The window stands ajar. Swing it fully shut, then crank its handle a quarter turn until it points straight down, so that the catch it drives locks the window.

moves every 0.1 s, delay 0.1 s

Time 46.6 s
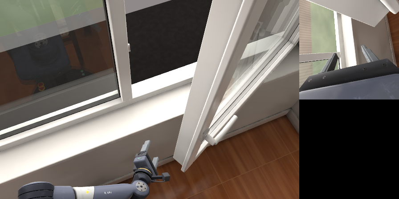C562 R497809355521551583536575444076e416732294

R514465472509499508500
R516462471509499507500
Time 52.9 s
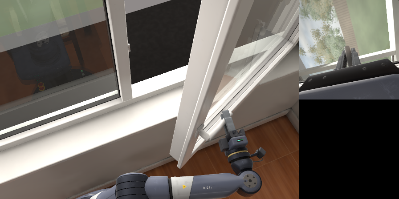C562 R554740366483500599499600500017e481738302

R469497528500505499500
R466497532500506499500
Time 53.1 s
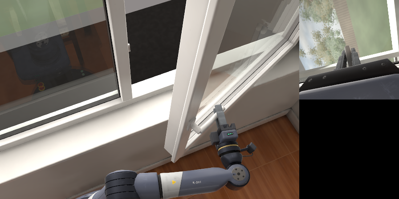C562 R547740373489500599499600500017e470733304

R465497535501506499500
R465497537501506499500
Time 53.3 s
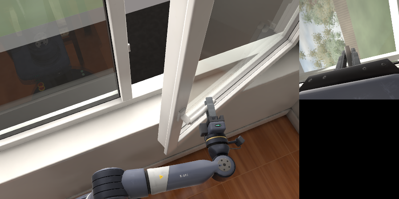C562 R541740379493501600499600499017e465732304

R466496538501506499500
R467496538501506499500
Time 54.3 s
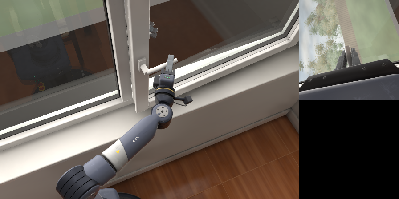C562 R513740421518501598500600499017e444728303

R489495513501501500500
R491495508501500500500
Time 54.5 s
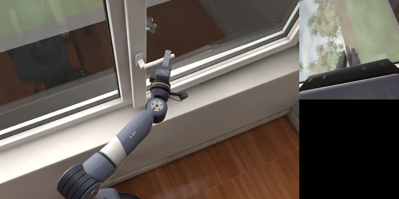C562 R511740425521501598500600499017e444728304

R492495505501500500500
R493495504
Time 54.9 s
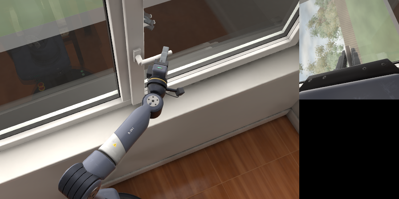C562 R510740428523501597500600499017e445728305

R492495505
hold
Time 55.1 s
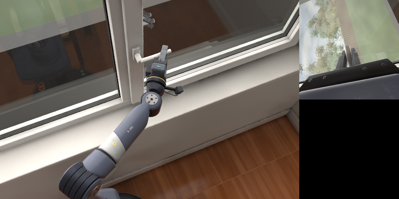C562 R509740430523501597499600499017e445728305

R494495502
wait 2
R495503503499499505500
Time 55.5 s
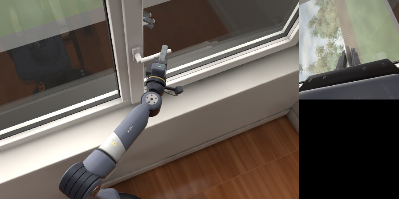C562 R509740430523501597499600499017e445728305

R496511505497499511500
R495520504494498517500
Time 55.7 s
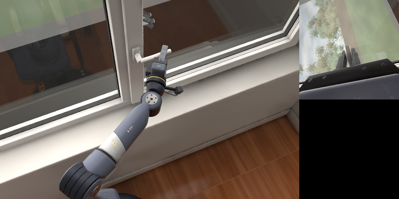C562 R509740430523502597497600499017e445728306

R493528504491498521500
R491532503489498522500
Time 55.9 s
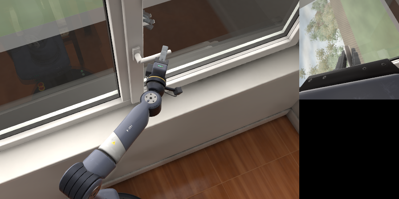C562 R509742430522507597487599496018e445728306

R489532502489498521500
R486530501490498521500
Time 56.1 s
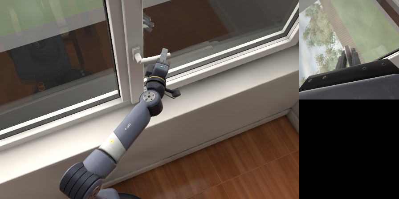C562 R508747429521515597473596491017e445728306

R485528501490498521500
R483526500489498521500
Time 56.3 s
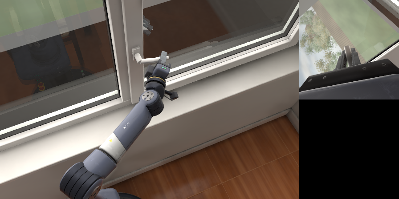C562 R507751429519523596460591486017e445728306

R481525499489497520500
R479524499490497521500
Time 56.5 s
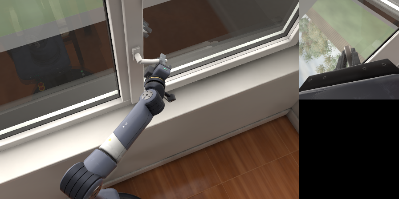C562 R505755428515532594446582481017e445728306

R477522498490497521500
R476520497490497520500
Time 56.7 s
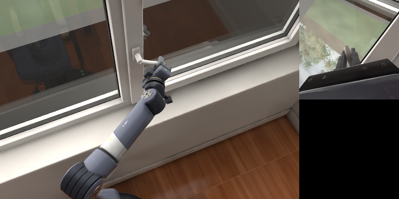C562 R503758427510538592435573477017e445728306

R475518497490497520500
R473516496491496520500
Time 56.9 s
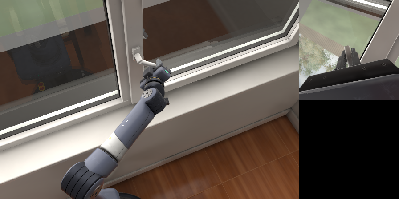C562 R500761426504544590426562473017e446728306

R472515496491496520500
R472512496491496519500
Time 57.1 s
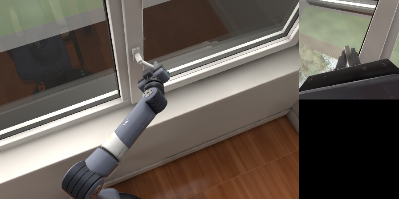C562 R498762425500548588421553471017e446728306

R471510495491496519500
R470508495491496519500
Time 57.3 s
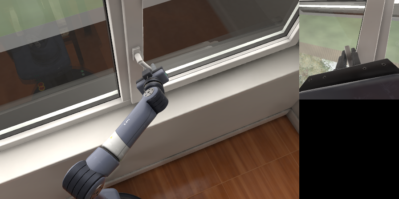C562 R495764424493552585414541468017e446728307

R469506495492496519500
R469504495492496519500
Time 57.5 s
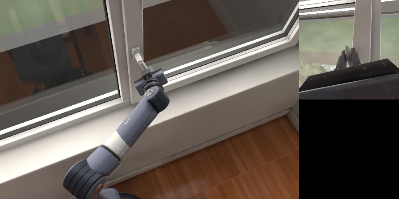C562 R492766422486555582410527466017e447729307

R470502495493497518500
R472500496494497515500
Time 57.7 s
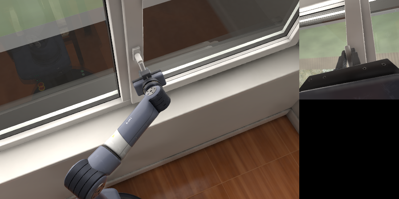C562 R488766421478557579407513465017e447729308

R475498497495496512500
R479498499497496507500
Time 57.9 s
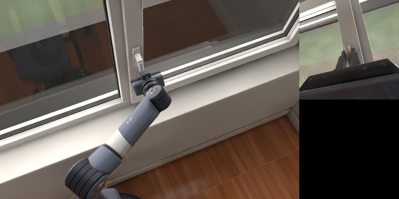C562 R486767420472558577406502465017e447729308

R483498500499497503500
hold
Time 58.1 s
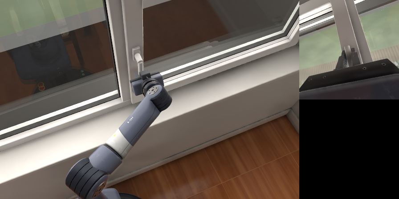C562 R485767419470558576406498465017e448729309

hold
R488498501500498501540
R492498501500498501540
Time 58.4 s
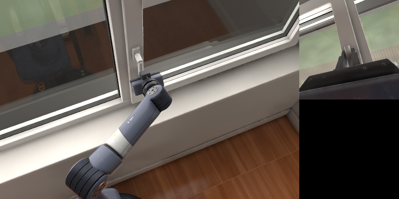C562 R485767419470558576406498465017e448729309

R502500500500500500540
R511501499500501500530
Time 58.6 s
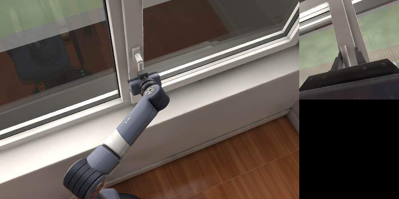C562 R482766419469558576407498463040e447729309

R512497493
R509491487
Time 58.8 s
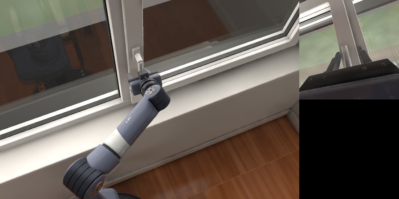C562 R484766419470558576407498464058e448729309

R508485480
R509481475
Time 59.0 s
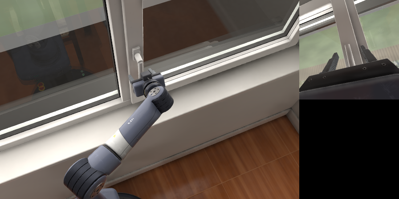C562 R486764416470557576407498464070e448729308

R511477470
R512474466
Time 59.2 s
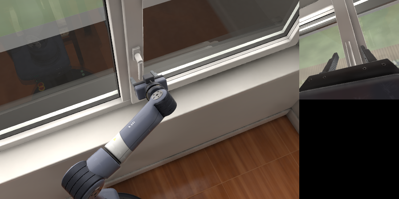C562 R489759409470557576407498464070e446728305

R513473465
R514473465
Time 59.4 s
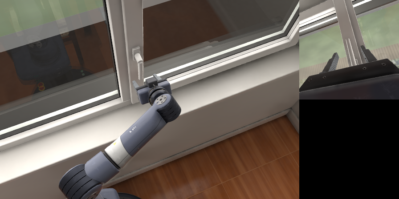C562 R491753402470557576407498464070e444728303

R513476468499500500500
R512479471
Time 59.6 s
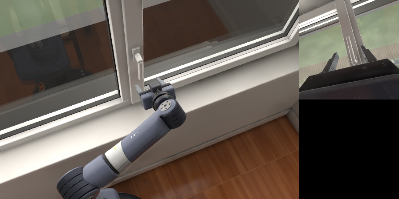C562 R494748396470557576407498464070e444728302

R509482477
R507486482
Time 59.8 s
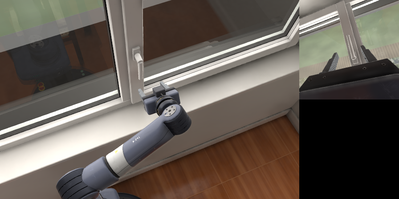C562 R496744389470558576406498465070e444728302

R503493491
R501498498
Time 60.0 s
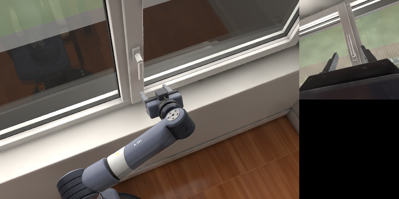C562 R498740385470558576407498465070e444728301

hold
hold
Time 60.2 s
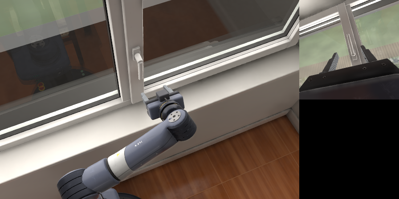C562 R498740385470558576407498464070e444728301

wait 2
R500501500
R501501500
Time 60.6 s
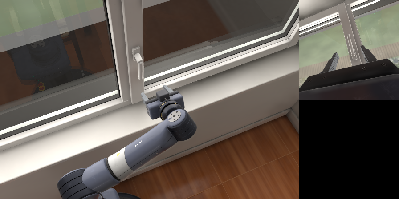C562 R498740385470558576407498464070e444728301

hold
hold
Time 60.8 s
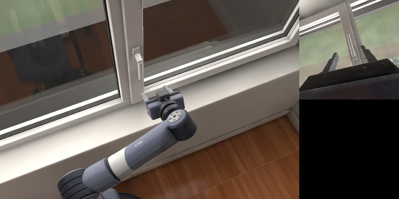C562 R498740385470558576407498464070e444728302

hold
hold
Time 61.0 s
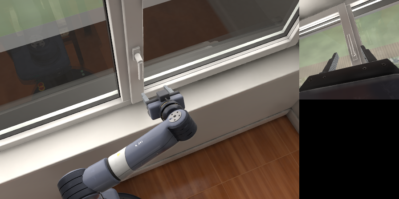C562 R498740385470558576407498464070e444728302

hold
hold
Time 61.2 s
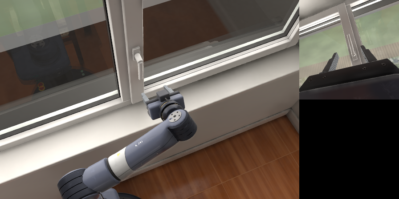C562 R498740385470558576407498464070e444728302

hold
hold
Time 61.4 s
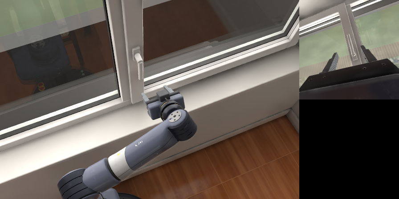C562 R498740385470558576407498464070e444728302

hold
hold
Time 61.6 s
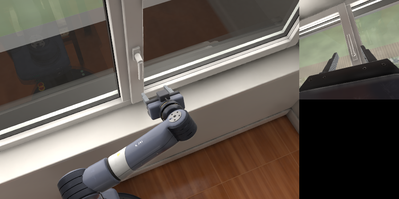C562 R498740385470558576407498464070e444728302

done
